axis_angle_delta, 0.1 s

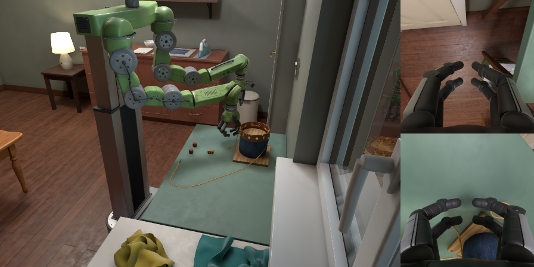R 479 123 841, 1 1 -100, 74 67 1, 17, tips 18 -17 131, 18 16 130, -18 17 131, -18 -17 131. L 442 452 891, 0 0 -100, 0 -100 0, 14, tips 19 15 146, 18 -15 147, -18 -16 146, -18 16 147. Base. Camera 818 -1249 1638, -30 82 -49, 94 35 0

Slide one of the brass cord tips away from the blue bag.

right position: 0.0 -4.5 0.4; rotation: -0.04 0.02 1.00 17.5; gripper: 1.7; index: 0.0 0.0 0.0; middle: 0.0 0.0 0.0; ring: 0.0 0.0 0.0
left position: 0.0 0.0 0.0; gripper: 1.4; thumb: 0.0 0.0 0.0; index: 0.0 0.0 0.0; middle: 0.0 0.0 0.0; ring: 0.0 0.0 0.0
base: 0.0 0.0 0.0
